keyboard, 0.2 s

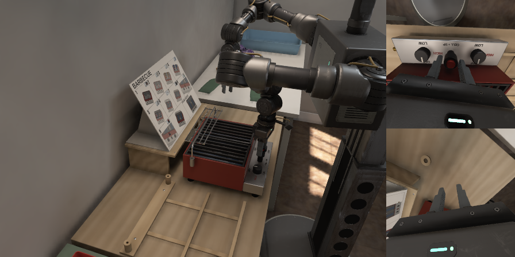R 184 667 1424, 0 100 0, 92 0 40, 29. L 288 736 1007, -1 100 0, -49 0 -87, 39. Base. Camera 859, 1 53 85, 100 -2 0

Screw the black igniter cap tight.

L> d2 q16
